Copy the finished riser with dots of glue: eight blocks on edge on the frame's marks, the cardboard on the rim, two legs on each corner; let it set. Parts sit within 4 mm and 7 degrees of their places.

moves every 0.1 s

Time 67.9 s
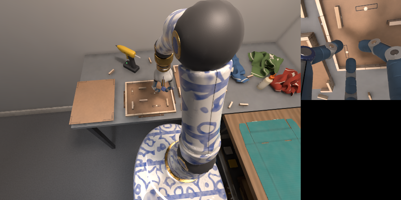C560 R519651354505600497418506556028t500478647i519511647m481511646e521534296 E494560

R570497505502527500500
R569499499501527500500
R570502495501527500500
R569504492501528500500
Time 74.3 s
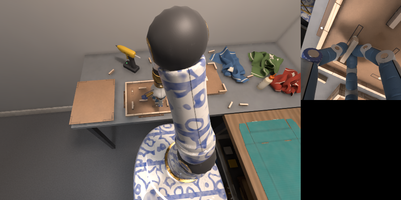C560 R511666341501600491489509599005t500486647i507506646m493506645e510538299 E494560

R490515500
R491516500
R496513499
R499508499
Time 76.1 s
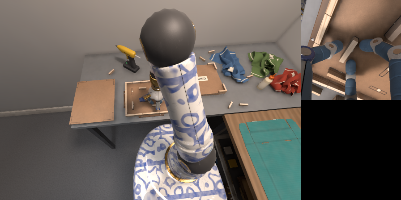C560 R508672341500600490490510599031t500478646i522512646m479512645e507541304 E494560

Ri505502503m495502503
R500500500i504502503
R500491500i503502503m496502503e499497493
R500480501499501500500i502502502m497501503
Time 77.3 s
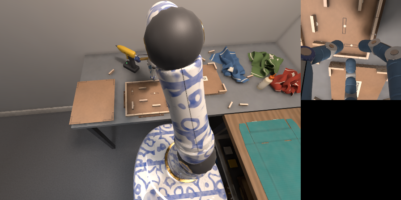C560 R506641370496600495536506593028t500478646i519511647m481511647e509538300 E494560

R497490554503525500500
R496496559503527500500
R496503563504529501500
R496511564504530501500
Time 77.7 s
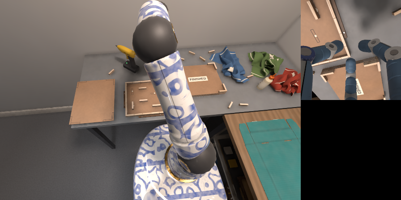C560 R504640395495600501570503572028t500478646i519511647m481511647e502550315 E494560

R496521562504529501500
R496530557504527501500
R496536550504524501500
R497535543504520501500
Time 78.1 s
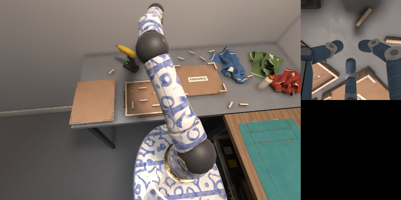C560 R503652418496600506591501541028t500478646i519511647m481511647e501570333 E494560

R498528532503514501500
R499519521503510501500
R499509510
hold
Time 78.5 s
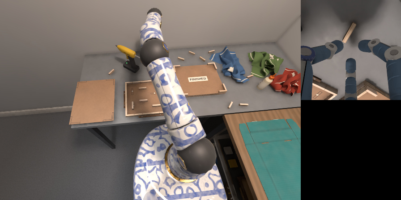C560 R502659425496600509595501530028t500478646i519511647m481511647e503581340 E494560

hold
R498510503
R496521506
R496526506
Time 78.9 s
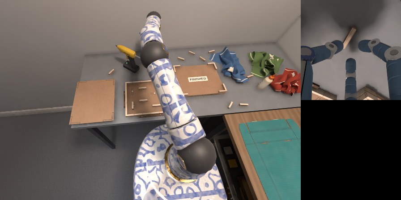C560 R501664427496600509595501530028t500478646i519511647m481511647e503584341 E494560

R497524504
R498520502
R499517501
R500510500
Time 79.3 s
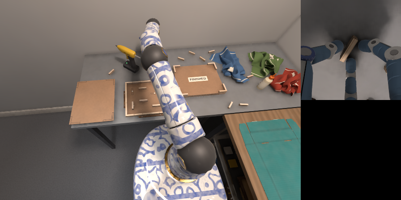C560 R500672428496599509595501530028t500478646i519511647m481511647e503590343 E494560

hold
hold
Rt500503500i497499500m502499500
Rt500505500i495498500m504498500
Ri495497500
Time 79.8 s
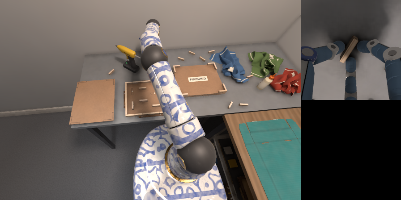C560 R501673428496599509595501530022t500481647i516510647m483510646e503590343 E494560

Rt500505500i495497500m504498500
Rt500505500i495497500m504498500
Rt500505500i495497500m504498500
Rt500501500i495497500m504498500
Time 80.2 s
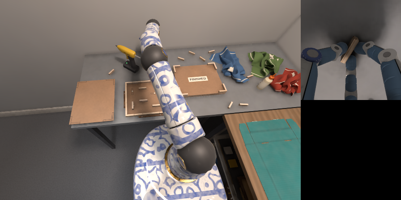C560 R500673428496599509595501530013t500486647i512507647m487508647e503590343 E494560

Rt500499500i500499499m504497500
Rm504497500
Rm505497499
Rm505497500
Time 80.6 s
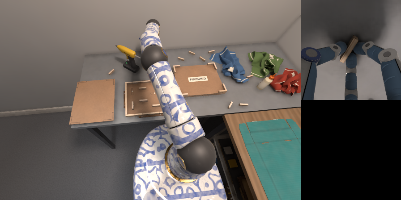C560 R500673428496599509595501530011t500484647i512507646m491506647e503590343 E494560

Rm503498499
Rt500506498i496498499m503497498
Rt500508497i493496497m505496496
hold
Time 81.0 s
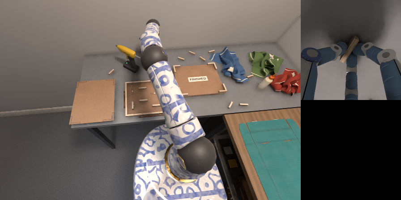C560 R500673428496599509595501530006t500485647i508506646m494506646e503590343 E494560

Rt500507497m505494497
Ri498496498m503494497
hold
hold
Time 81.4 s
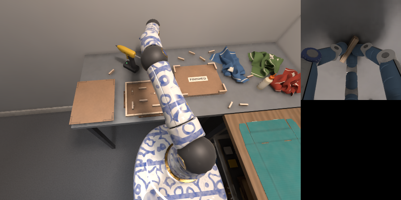C560 R500673428496599510595501530005t500485647i508506645m494505646e503590343 E494560

R500488500e497498499
R500475499500501500500e498490496
R497462495m502494498e497480492
R496454490
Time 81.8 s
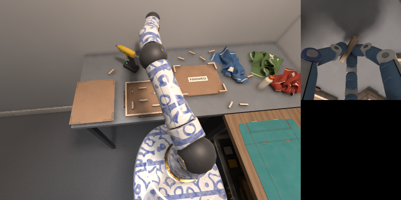C560 R500661426496599510596501529005t500485647i508505645m494505646e502586341 E494560

R492446482500501501500
R489441475499502501500
R488439471499503501500
R487441468499503501500i499496499m501494498
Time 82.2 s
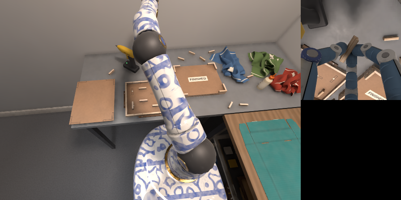C560 R495637416495599510596503527005t500485647i508505645m494505646e499569331 E494560

R485450463499504501500
R483461458499504501500
R479475452499504501500e488468455
R477489447499504501500
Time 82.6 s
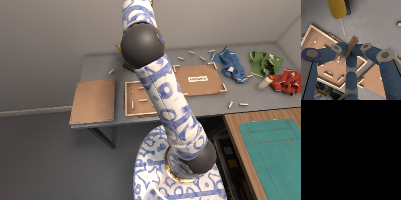C560 R488623398493599510598505521005t500485647i508505645m494505646e495553314 E494560

R476506445498505501500
R478522446498505502500
R481538454499504502500t500508496i500495499
R484550461499503501500
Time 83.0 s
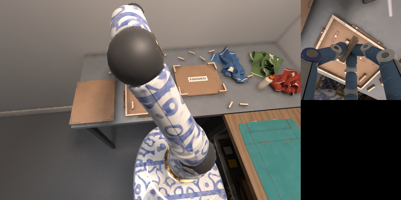C560 R479634377491599510599507515006t500485647i508505645m494505646e493544296 E494560

R486557467499503500500
R487559471499503501500t500507497i495497498m505496497e483509496
R490553476
R494545483500501501500
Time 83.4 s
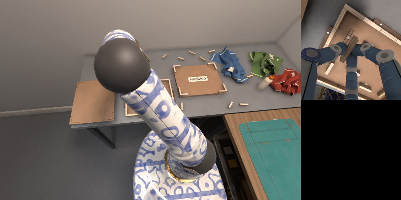C560 R474657366491599509599508512005t500485647i508505646m495505645e488547294 E494560

R497534491500501500500
R499525496
R499514499
hold
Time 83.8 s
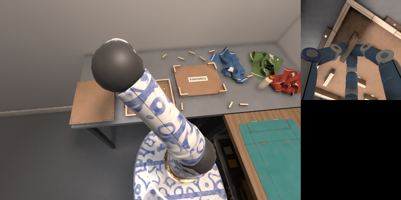C560 R474666364491599509599508511005t500485647i508505646m495505645e484551297 E494560

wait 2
Ri497496497m504495497
R501501500
R501508500
R501515500500501500500
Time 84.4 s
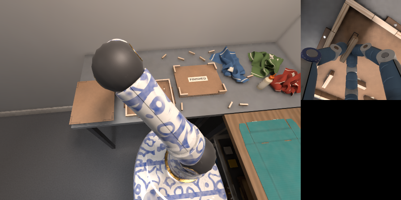C560 R474669364491599509599508511005t500485647i508505645m495505645e484551298 E494560

R501516500
R501512500
R501507500
Rt500505497i498497498m502496498
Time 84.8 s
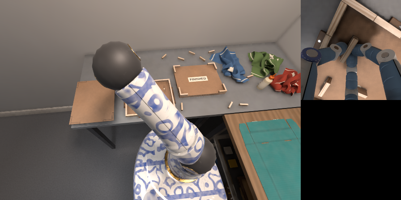C560 R474673364491599509599508511005t500485647i508505645m495505645e483554300 E494560

Rt500502500i499499500m501499500
Rt500499500i501500500m499500500
Rt500499500i501501500m499501500
Rt500498500i502501500m498501500
Rt500497500i502501500m497501500
Rt500494500i505503500m492504501
Rt500491500i508504501m486506501
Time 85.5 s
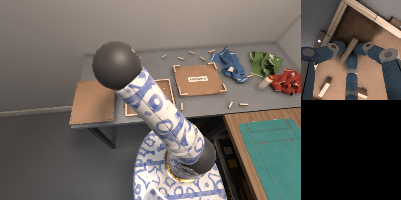C560 R474673364491599509599508511014t500480647i512508645m492507645e483554300 E494560

Rm484507501
Rt500499500i505502501m484506502
Rt500503500i503501501m487505503
Rm489504503
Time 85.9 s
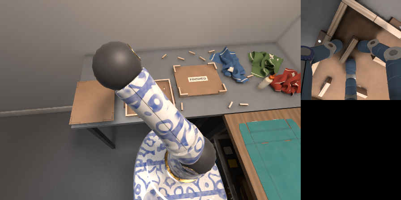C560 R474673364491599509599508511028t500477647i518510646m481511644e483554300 E494560

hold
Rm491504504
hold
R500500499m492503505
R500489500m493503505
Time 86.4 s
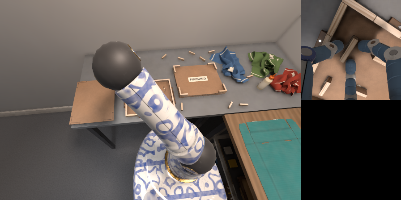C560 R474672364491599509599508511029t500478647i519511647m478512646e483553300 E494560

R502477501500499500500
R508470506501497500500m501500501
R517469514501494499500m507498498
R530473525501490499500m507497498
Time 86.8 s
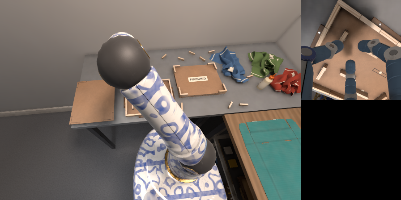C560 R479660368491599510598507517030t500478647i519511647m477513648e488548298 E494560

R542477534502486498500m505498498
R551481541503483498500e521500525
R553484543503482498500
R549488540502483498500
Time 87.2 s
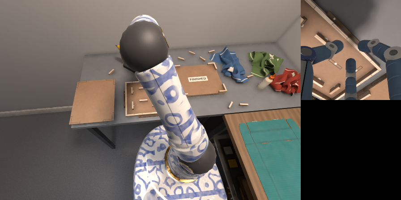C560 R499652385491599511591504540028t500478647i519511647m480511647e497548307 E494560

R546492537503484498500
R548495538503484498500
R552497542503482498500
R555500544503481498500
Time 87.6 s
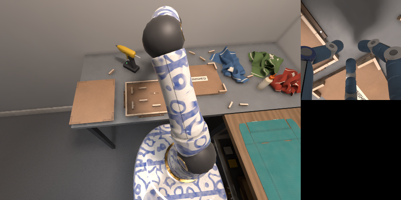C560 R520650402490599511579501562028t500478647i519511647m480511647e507553321 E494560

R555503544504481498500
R555507545504481498500
R554510544504481498500e537537537
R552514542504482498500
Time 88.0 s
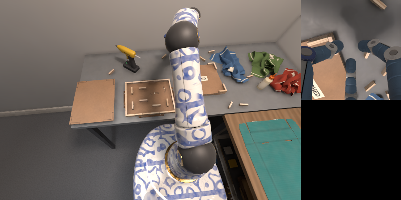C560 R543654420490599513559496581028t500478647i519511647m480511647e522565337 E494560

R547516538504484498500
R535513529503488499500
R523509520502492499500
R510504510502496500500
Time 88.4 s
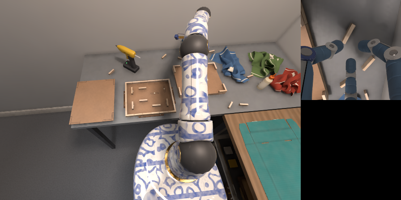C560 R556658431489598514545493589028t500478647i519511647m480511647e537582346 E494560

R503502504
hold
hold
hold
hold
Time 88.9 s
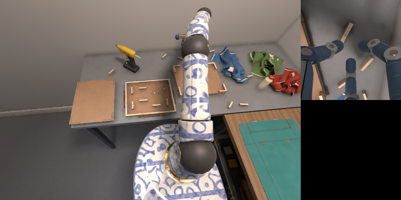C560 R556659432488598515545492589028t500478647i519511647m480511647e538583347 E494560

R496510501
R493521501500501500500
R493526502
R495525501500501500500
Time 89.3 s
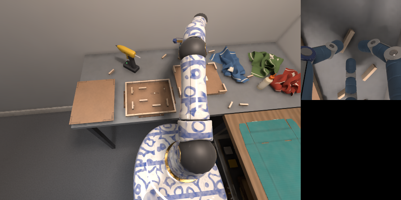C560 R554667432489598515546492589028t500478647i519511647m480511647e537586348 E494560

R496522500
R498517500
R499510500
hold
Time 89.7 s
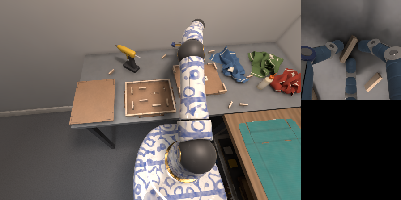C560 R553672433489598515546492588027t500478647i519511647m481511647e536589349 E494560

Rt500506500i495497500m504497500
hold
Ri495497500m504497500
Rt500505500i495497500m504497500
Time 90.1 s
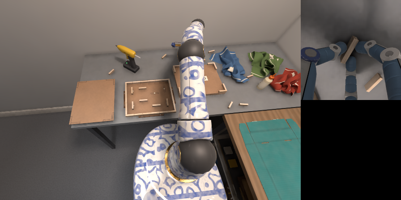C560 R553672432489598515546492588017t500484647i514508647m485509646e536589349 E494560

Rt500505500i495497500m504498500
Rt500503500i495497499m504498500
Rt500499500i499499499m504497500
Rm504496500
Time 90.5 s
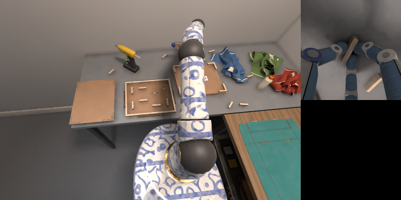C560 R553672432489598515546492588011t500485647i511507647m489508647e536589349 E494560

Rm505496499
Rm505496500
Rt500502499i497498499m502498499
Rt500506497i493495496m505496496
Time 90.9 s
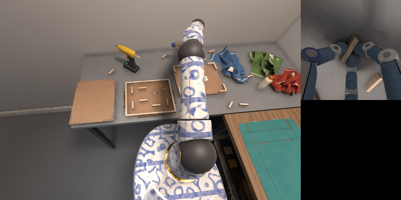C560 R553672433489598515546492588009t500485647i510507646m492506647e536589349 E494560

Ri493495496m504496496
Rt500506498
Ri498496499m502495498
hold
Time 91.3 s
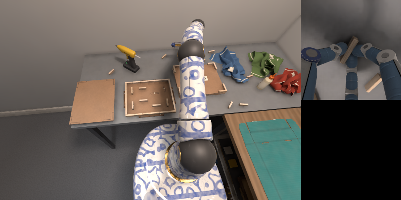C560 R553672432489598515546492588006t500485646i508506645m494506645e536589349 E494560

hold
R500490501
R500479499
R496469493500498500500i496496497m504496497
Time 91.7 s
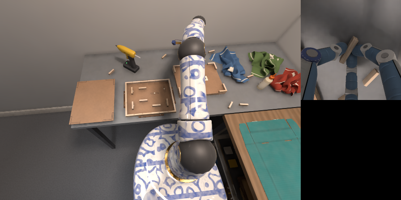C560 R553667432489598515546492589006t500485647i507506646m493506646e536586348 E494560

R490467485499496500500i497497498m503496498
R481469474498494500500t500505498i498498498m503497498
R474474462497491500500i498497498e475456477
R469479454496489501500t500506497i497497498m504496497e474457473
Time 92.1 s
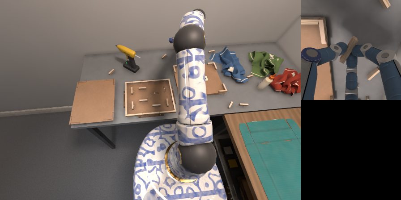C560 R544655419487599511536494593006t500485647i507506645m494506645e529570341 E494560

R468483452496488501500
R471489456496489500500
R473494461496490500500
R471497458495489501500
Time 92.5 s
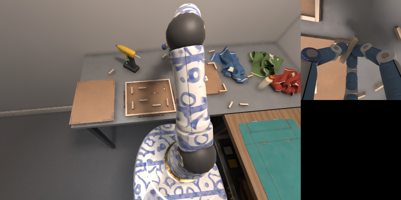C560 R532651401485599505521498598005t500485647i507506645m494506645e522556329 E494560

R467498452495488501500
R463502446495487501500
R463507446495487500500
R464513447495487500500
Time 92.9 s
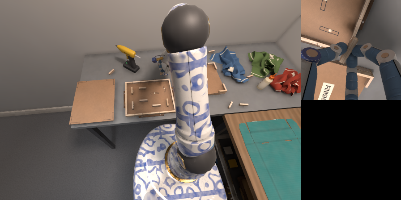C560 R517653379484599496503504600005t500485647i507506645m494506645e517546317 E494560

R466517451495487501500
R472521460496490501500
R480523471497493501500
R489522483498496500500
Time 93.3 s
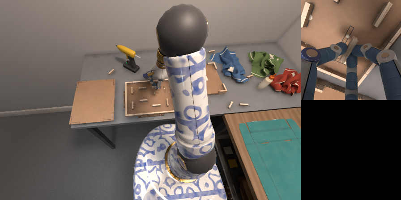C560 R507662363484598490489508599005t500485647i507506645m494506645e514543312 E494560

R495520492499498500500t500505498i498497499m503496499
R498513498m501497499e494506507
hold
Rm502497498
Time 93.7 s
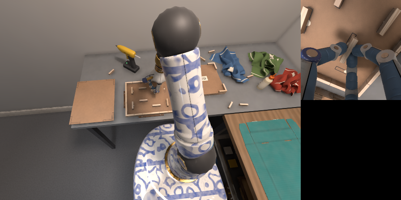C560 R506666362485598489488509599006t500485647i507506645m494506645e512545314 E494560

Rt500505498
R501501500
R500508500501500500500
R500514500502500501500
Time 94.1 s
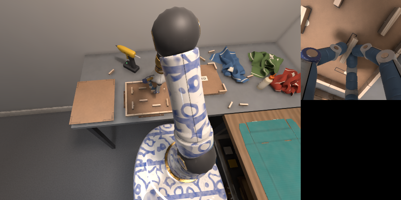C560 R506668362484598490488508599006t500485647i507506645m494506645e512546315 E494560

R500516500
R501513499
hold
R500502500t500504498i499498499m501498499
